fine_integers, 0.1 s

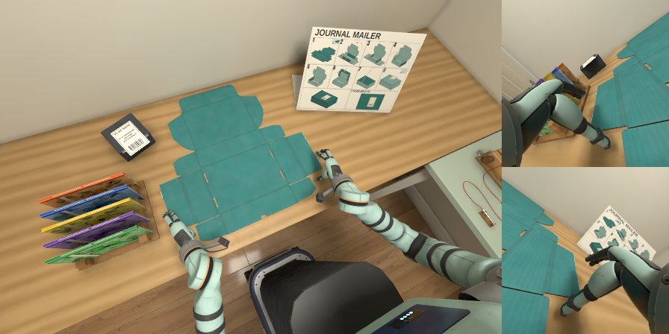R 490 -176 51, 40 -3 -92, 84 -39 38, 81, tips 13 -10 103, 18 89 104, 3 90 105. L 490 329 52, 40 3 -92, -84 -39 -38, 81, tips 13 10 103, 18 -89 104, 3 -90 105. Base. Camera 345 229 774, 30 -22 -93, -41 -91 9
49047,-17619,5119,23816,15715,4679,8060,1261,-1046,10326,1783,8905,10425,339,8966,10526,48981,32930,5210,-23868,15677,-4699,8060,1270,1041,10328,1783,-8906,10425,345,-8955,10524,0,0,0

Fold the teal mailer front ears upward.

48950,-17578,3822,23821,15713,4679,8060,1258,-1031,10331,1784,8896,10429,337,8961,10529,48940,33006,3868,-23872,15683,-4684,8060,1271,1033,10331,1783,-8904,10426,345,-8953,10525,2,-5,0
